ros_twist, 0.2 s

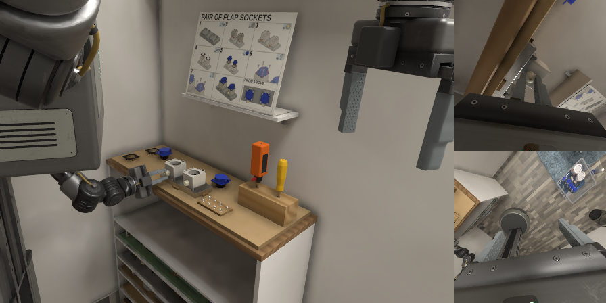R 441 -396 467, 0 0 -100, 0 -100 0, 110. L 308 436 58, 89 46 0, -18 36 92, 17. Base. Camera 163 -661 570, 32 88 -35, 95 -32 5

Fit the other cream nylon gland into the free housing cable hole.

right_twist: {linear: {x: 0.000, y: 0.000, z: 0.000}, angular: {x: 0.00, y: 0.00, z: 0.00}}
right_gripper: {position: 0.110}
left_twist: {linear: {x: 0.006, y: 0.006, z: -0.004}, angular: {x: 0.00, y: 0.00, z: 0.00}}
left_gripper: {position: 0.000}
cmd_vel: {linear: {x: 0.000, y: 0.000}, angular: {z: 0.00}}
